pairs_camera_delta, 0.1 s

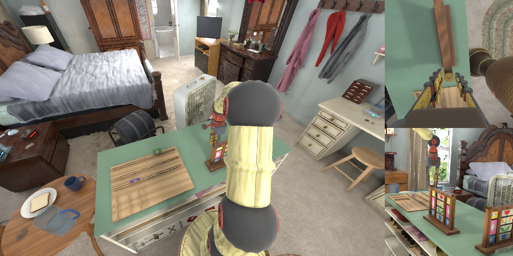R 139 97 904, 0 72 69, 31 66 -69, 34. Base. Camera 950, 0 -72 -69

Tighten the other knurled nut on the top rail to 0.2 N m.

position x=+0 y=+0 z=+0 rotation rx=-0.1 ry=-19.9 rz=-19.0 | base forward=+0 left=+0 turn_left=+0.0
